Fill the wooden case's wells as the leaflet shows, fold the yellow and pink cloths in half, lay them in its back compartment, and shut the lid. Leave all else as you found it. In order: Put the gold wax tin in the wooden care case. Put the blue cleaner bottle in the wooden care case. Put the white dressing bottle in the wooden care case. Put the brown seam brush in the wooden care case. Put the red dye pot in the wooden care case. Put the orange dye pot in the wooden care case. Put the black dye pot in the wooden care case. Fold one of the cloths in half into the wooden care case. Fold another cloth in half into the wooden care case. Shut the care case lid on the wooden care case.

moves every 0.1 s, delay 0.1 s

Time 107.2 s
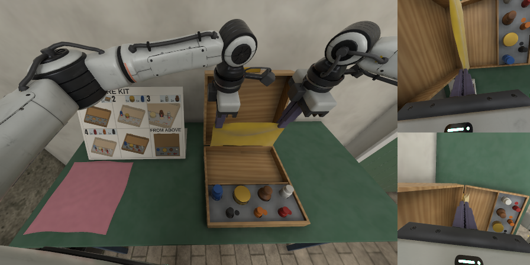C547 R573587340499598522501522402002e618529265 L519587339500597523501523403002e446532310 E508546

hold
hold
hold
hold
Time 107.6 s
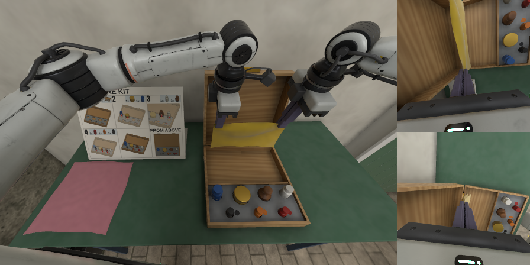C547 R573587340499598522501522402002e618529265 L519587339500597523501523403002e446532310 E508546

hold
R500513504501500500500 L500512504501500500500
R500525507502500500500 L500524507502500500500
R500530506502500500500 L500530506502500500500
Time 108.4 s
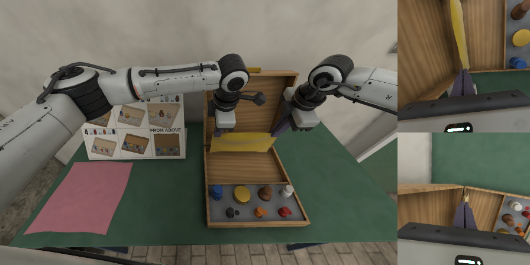C547 R573602341500597523501523403002e618535266 L519602341500597524500524403002e445540310 E508546

R500522483497500500500 L500523483496500500500e497511499
R501521482496500500500 L500521482496500500500
R500520482496500500500 L500520481496500500500
R500521481495500500500 L500521481495500500500
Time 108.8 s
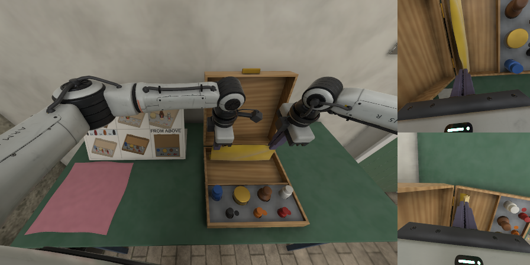C547 R573614334500598519501519402002e620539264 L519613334499598519501519402002e445545310 E508546

R500519481494500500500 L500519482494500500500
R500518482493500500500 L500518482493500500500
R500517482492500500500 L501517482492500500500
R500516482492500500500 L501516482492500500500
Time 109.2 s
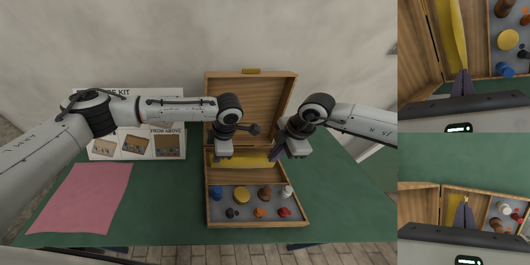C547 R573622326500600510501510400002e621543263 L519622326499599510501510401002e445551309 E508546

R501515482491500500500 L500516482492500500500
R501515482491499500500 L500516483491500499500
R500514484492500500500 L500514484491500499500
R500509491495500500500 L500508490
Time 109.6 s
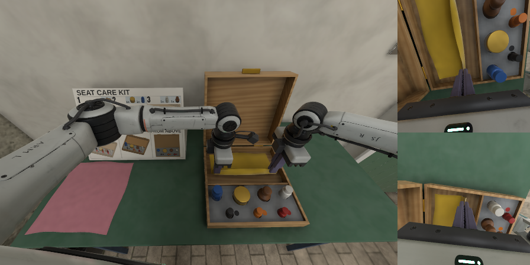C547 R573629318500600497502497400002e620545264 L519629318500600498500498400002e445557308 E508546

R500503497
hold
hold
R500500500500500500518 L500500500500500500518
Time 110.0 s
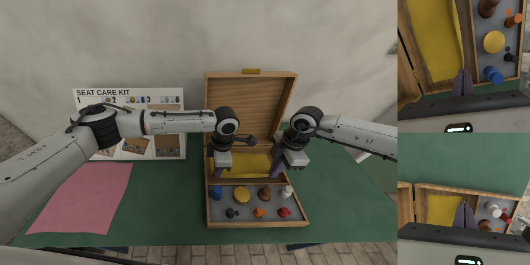C547 R573632316500600493502493400002e619547264 L519631315500600493500493400002e445558307 E508546

hold
hold
hold
hold
hold
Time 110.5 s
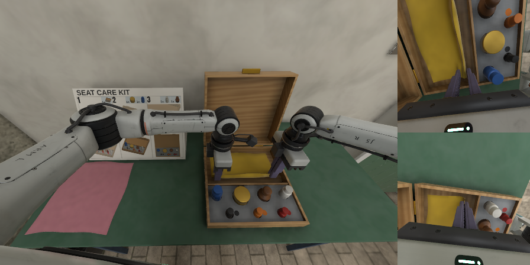C547 R573632316500600493502493400002e619546264 L519631315500600493500493400020e445558307 E508546

hold
hold
R500497500 L500498500
R499485500 L499484500
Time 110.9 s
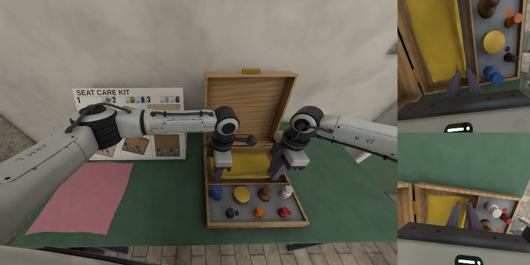C547 R573632316500600493502493400020e619547264 L519631315500600493500493400020e445558307 E508546

R498472501500501500500 L497468501
R492462499500504499500 L489460502500504500500e489476506
R484459497500508499500e498481505 L477460504500508501500
R474467496501512499500 L463468506500512500500
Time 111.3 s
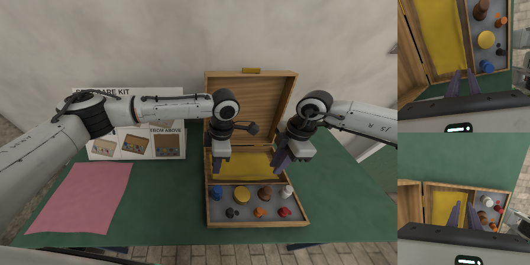C547 R570617315500600493497493400020e620541264 L515617316500600494496494400020e442551309 E508546

R466477495501515499500 L454479508501515499500
R463484495501516500500 L450487509501516500500
R464487495501516500500 L450488509501516500500
R468490495500515500500 L455489508500515500500
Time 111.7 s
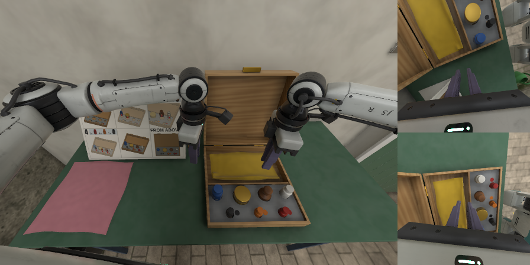C547 R556607313499600495475495403020e616536269 L495607319500600496474496404020e424545308 E508546

R474491497500512500500 L463491506500512501500
R485495498501507500500 L479496503500507501500
L494499501
L500500500
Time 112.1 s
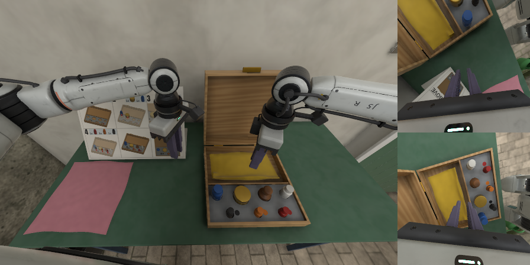C547 R546604312499600496460496408020e610534274 L482604322499600497460497409020e411543304 E508546

hold
hold
B500500505
B500500515
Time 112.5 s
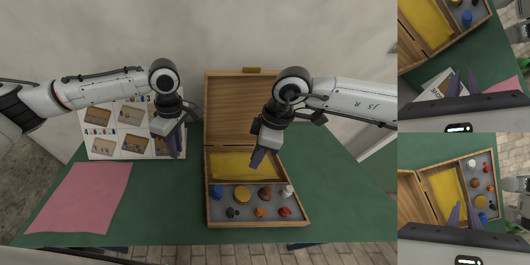C547 R546604312499600496461496408020e610534273 L482604322499600496460496408020e411543304 E508546

B500500527
R499500501 B500500538
L499500500 B500500547
R499500500 B500500555
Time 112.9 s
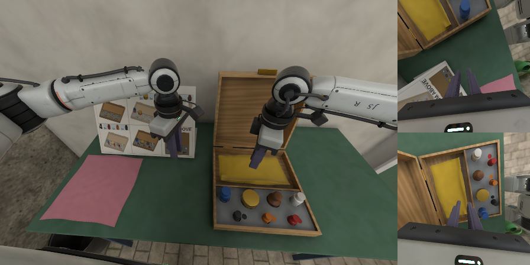C547 R546604312499600496461496408020e611534272 L482604322499600496460496408020e413543305 E508546

B500500563
R499500500 L499500500 B500500569
B500500573
B500500575
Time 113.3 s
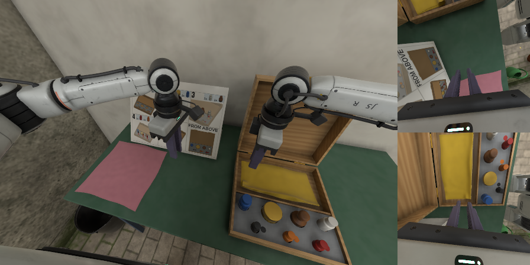C547 R546604312499600496461496408020e612534271 L482604322499600496460496408020e413543306 E508546

B500500576
B500500576
B500500574
B500500570
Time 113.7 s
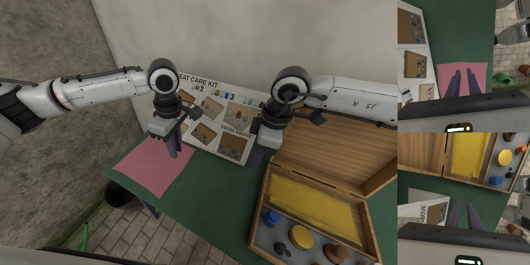C547 R546604312499600496461496408020e612534271 L482604322499600496460496408020e413543306 E508546

R500500500500500500500 B500500564
B500500558
B500500550
R501500500 B500500541
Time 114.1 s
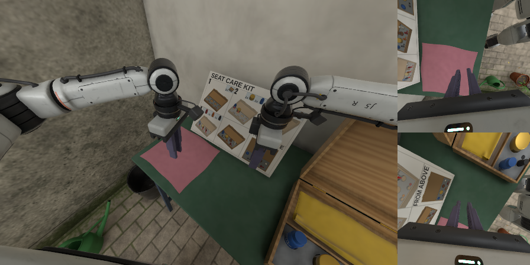C547 R546604312499600496461496408020e611534272 L482604322499600496460496408020e412543305 E508546

L501500500 B500500530
B500500520
R501500499 L501500500 B500500509
L501500500
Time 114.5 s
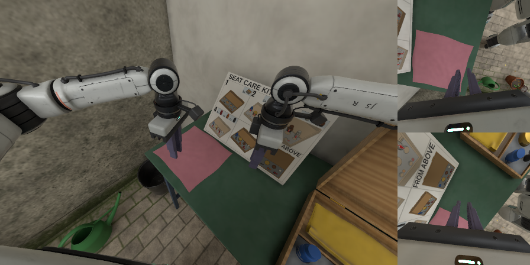C547 R546604312499600496461496408020e610534274 L482604322499600496460496408020e411543304 E508546

hold
hold
hold
R487507505500505500520 L498505513500504500520
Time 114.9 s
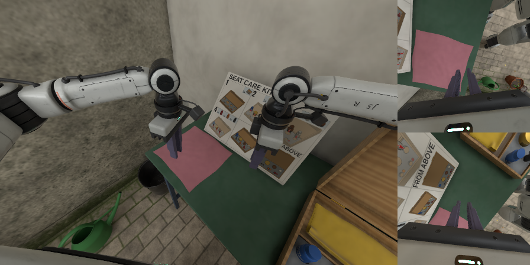C547 R546604312499600496461496408020e610534274 L482604322499600496460496408020e411543304 E508546

R473514511501510499500 L497510527501508500500
R464518515501513499500 L495515537501510499500
R459520517502515500500 L495516543501511499500
R458521518502516499500 L495517544501511499500
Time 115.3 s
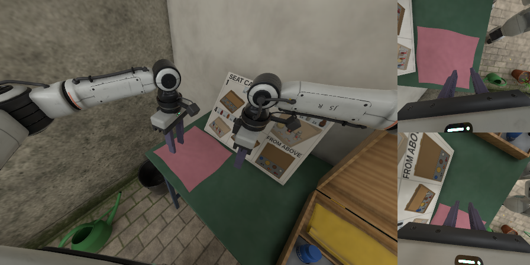C547 R534610317499600497446497416039e602537280 L481609334499600497449497414040e413545304 E508546

R458520517502515499500 L495517544502512499500
R462518515502513500500 L494517545502512499500
R470515512502511500500 L495516544502512500500
R483509508502507500500 L496514539503511500500
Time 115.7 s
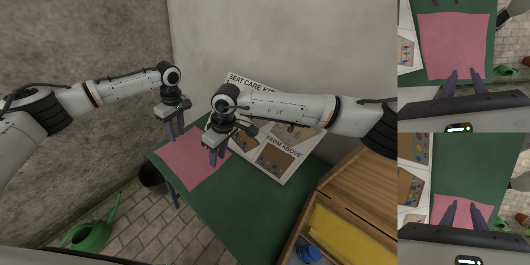C547 R517619324500600499429499429040e584542288 L478616354500600498434498425040e420548306 E508546

L497511531503508499500
L498506518502504500500
L500502506501502500500
Le498495500
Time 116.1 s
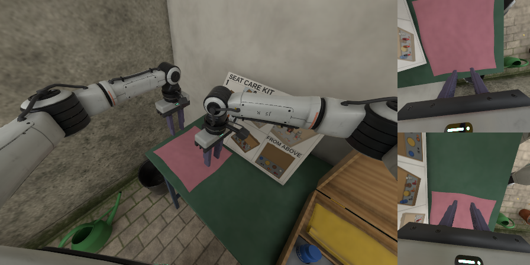C547 R514620325500600500427500432040e579543290 L477620365500600499427499432040e428549308 E508546

hold
hold
R499512500 L500512502
R498525500 L500525503
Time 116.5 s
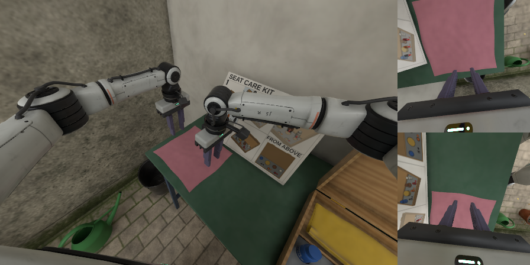C547 R514621326500600500427500432040e579543290 L477621365500600500427500432040e428548308 E508546

R499528500499500501500 L501528502
R499524500 L500524502
R499520500 L500520501
R500516500 L500516501
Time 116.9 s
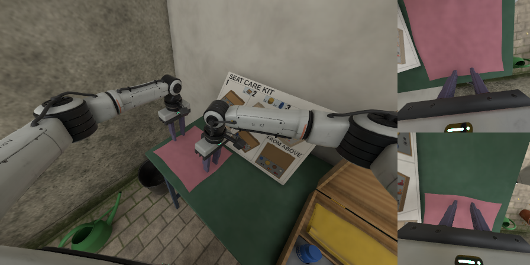C547 R513632325499600499427499432040e578549289 L477632366500600500427500432040e431553308 E508546

R500508500 L500509500
L500502500501500500500
R500502500
hold
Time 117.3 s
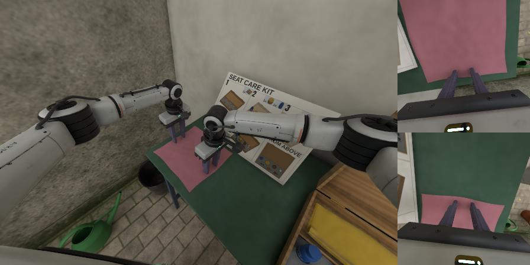C547 R513635326500600500427499432040e577551289 L477635366500600501427500432040e431555308 E508546

R500502500500500500490 L500501500500500500490
R501502499500501500490 L500502500500500500490
R501502499500500500490 L499502501500500500490
L499502501500500500490
R501502499499500500490 L500502501500500500490
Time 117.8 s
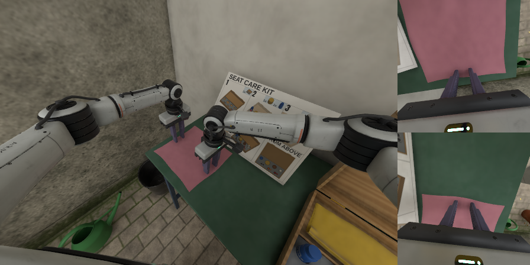C547 R514635326500600500426500432030e577551289 L477635366500600501427500432030e431555308 E508546

R501502499499500500490 L499502501500500500490
R500502499500500500490 L499502501500500500490
R500502499500500500490 L500502500500500500490
R501502499499500500490 L500502500500500500490
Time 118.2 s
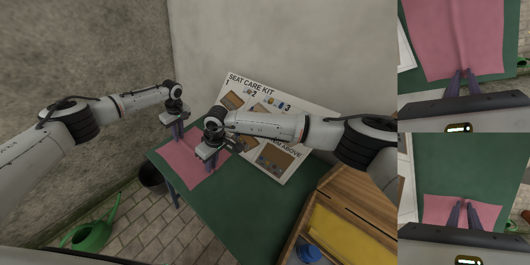C547 R514635325500600500427500432021e577551289 L477635366500600501427500432021e431555308 E508546

L499502501500500500490
hold
R500502499500500500494
R500502499500500500494 L499502500500500500494
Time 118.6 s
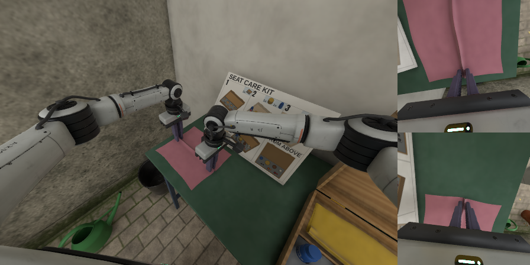C547 R514635325500600500427500432011e577551289 L477635366500600501427500432011e431555308 E508546

R500502499499500500494 L500502500500500500494
L500502500500500500494
hold
hold
